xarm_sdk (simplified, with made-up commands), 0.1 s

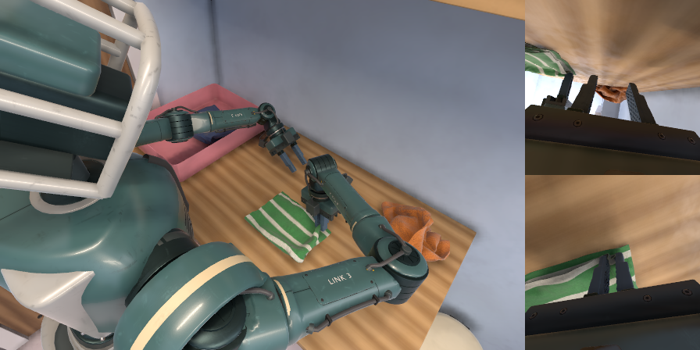R 482 -149 779, -1 -21 -98, -10 -97 21, 11. L 607 45 806, -3 -81 -58, 100 -3 0, 45. Base. Camera 19 -340 1475, 50 47 -72, 70 -72 2
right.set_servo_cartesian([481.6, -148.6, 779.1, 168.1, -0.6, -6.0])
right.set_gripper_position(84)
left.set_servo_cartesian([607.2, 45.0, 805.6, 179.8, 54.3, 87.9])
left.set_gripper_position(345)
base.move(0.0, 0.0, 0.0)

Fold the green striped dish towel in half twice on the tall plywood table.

right.set_servo_cartesian([481.5, -144.8, 776.0, 167.1, -0.8, -6.0])
right.set_gripper_position(49)
left.set_servo_cartesian([607.5, 45.2, 805.6, 179.8, 54.2, 87.9])
base.move(-0.1, 0.0, 0.0)
